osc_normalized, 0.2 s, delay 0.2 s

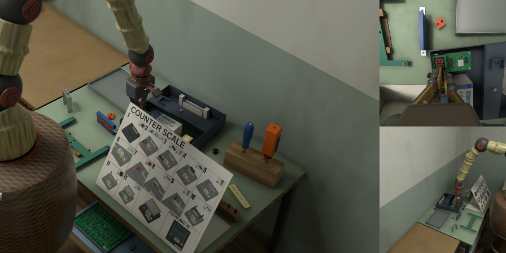R 512 -179 81, 0 0 -100, 94 -35 0, 4. Base. Camera -845 -790 1367, 72 22 -66, 36 -93 8

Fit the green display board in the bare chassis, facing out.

[-0.001, 0.006, 0.095, 0.002, 0.002, -0.028, 0.89, 0.000, 0.000, 0.000]
